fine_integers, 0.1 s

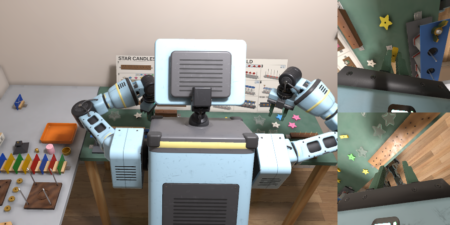R 350 -376 251, 0 0 -100, -51 -86 0, 44. L 457 193 123, 1 0 -100, -89 45 -1, 12. Base. Camera -614 109 1164, 73 0 -68, 1 -100 1
34978,-37561,25111,30276,-8291,-62,4374,45734,19276,12335,-16483,26636,-150,1235,0,0,0

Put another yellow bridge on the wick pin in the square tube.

34963,-37547,25121,30265,-8287,-58,4374,43126,23524,13798,-18609,25281,-52,35,-1,-14,-1
